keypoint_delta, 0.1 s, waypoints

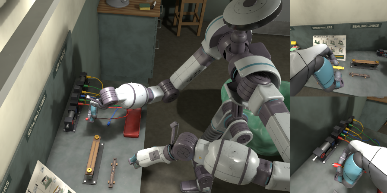R -239 1357 1238, -34 88 -33, -19 28 94, 0, tips 24 42 133, 27 69 135, 9 54 84. L 52 1128 809, -16 90 41, 93 0 36, 11, tips 24 -36 133, 26 -80 135, 9 -55 93. Base. Camera 1464, 4 68 73, 100 -5 0

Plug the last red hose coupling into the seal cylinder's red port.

R487508516492490484500498492t505528483i506475482m500500497 L501500500504501502495501498t500501500i500500500m500500499 B500500500
